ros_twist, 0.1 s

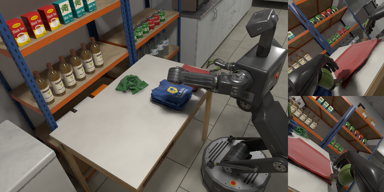R 418 -184 870, 71 11 -70, 69 13 72, 26, tips 15 26 124, 21 67 125, 4 67 125, -12 68 122, -28 70 109. L 381 56 870, 51 -13 -85, -82 22 -52, 26, tips 15 -26 125, 21 -67 125, 4 -67 125, -12 -68 121, -28 -70 110. Base. Camera -317 1153 1872, 58 -50 -64, -71 -70 -10

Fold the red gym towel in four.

right_twist: {linear: {x: 0.004, y: 0.010, z: 0.068}, angular: {x: -0.04, y: 0.25, z: 0.43}}
right_gripper: {position: 0.026}
right_thumb: {thumb_x: 0.000, thumb_y: 0.000, thumb_z: 0.000}
right_index: {index_x: 0.000, index_y: 0.000, index_z: 0.000}
right_middle: {middle_x: 0.000, middle_y: 0.000, middle_z: 0.000}
right_ring: {ring_x: 0.000, ring_y: 0.000, ring_z: 0.000}
right_little: {little_x: 0.000, little_y: 0.000, little_z: 0.000}
left_twist: {linear: {x: 0.029, y: -0.001, z: 0.061}, angular: {x: 0.05, y: 0.29, z: -0.26}}
left_gripper: {position: 0.026}
left_thumb: {thumb_x: 0.000, thumb_y: 0.000, thumb_z: 0.000}
left_index: {index_x: 0.000, index_y: 0.000, index_z: 0.000}
left_middle: {middle_x: 0.000, middle_y: 0.000, middle_z: 0.000}
left_ring: {ring_x: 0.000, ring_y: 0.000, ring_z: 0.000}
left_little: {little_x: 0.000, little_y: 0.000, little_z: 0.000}
cmd_vel: {linear: {x: 0.000, y: 0.000}, angular: {z: 0.00}}
